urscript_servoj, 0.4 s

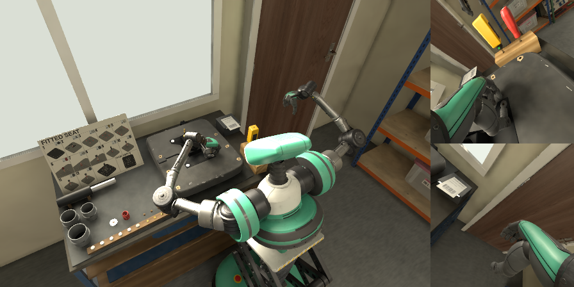R joints 106 87 -52 112 -102 96 -155, 490 -430 1015, -2 -14 -99, 99 -14 0, 62, tips 15 9 124, 21 85 126, 4 86 125, -12 86 122, -28 87 110. L joints 93 41 -67 99 100 -70 -31, 542 40 839, 1 -4 -100, -11 99 -4, 10, tips 18 -29 107, 17 -65 108, 6 -44 70, -10 -40 61, -22 -40 56. Torso joints 110. Base. Camera -296 559 1914, 60 -38 -71, -52 -85 2
servoj([1.8549, 1.5124, -0.9042, 1.9514, -1.7860, 1.6678, -2.6976]) # right
rq_move(90) # right
set_thumb([0.015, 0.009, 0.124]) # right
set_index([0.021, 0.085, 0.126]) # right
set_middle([0.004, 0.086, 0.125]) # right
set_ring([-0.012, 0.086, 0.122]) # right
set_little([-0.028, 0.087, 0.110]) # right
servoj([1.6213, 0.7215, -1.1685, 1.7215, 1.7379, -1.2179, -0.5488]) # left
rq_move(228) # left
set_thumb([0.018, -0.029, 0.107]) # left
set_index([0.017, -0.065, 0.108]) # left
set_middle([0.006, -0.044, 0.070]) # left
set_ring([-0.010, -0.040, 0.061]) # left
set_little([-0.022, -0.040, 0.056]) # left
set_torso([0.110])
set_base([0.000, 0.000, 0.0000])

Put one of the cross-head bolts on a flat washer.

servoj([1.8559, 1.5120, -0.9033, 1.9535, -1.7860, 1.6698, -2.6960]) # right
set_thumb([0.015, 0.008, 0.124]) # right
set_little([-0.028, 0.090, 0.109]) # right
servoj([1.6808, 0.8018, -1.1348, 1.7930, 1.7803, -1.2565, -0.4646]) # left
set_middle([0.006, -0.044, 0.075]) # left
set_ring([-0.010, -0.040, 0.065]) # left
set_little([-0.022, -0.040, 0.058]) # left
set_base([0.000, 0.000, -0.0002])
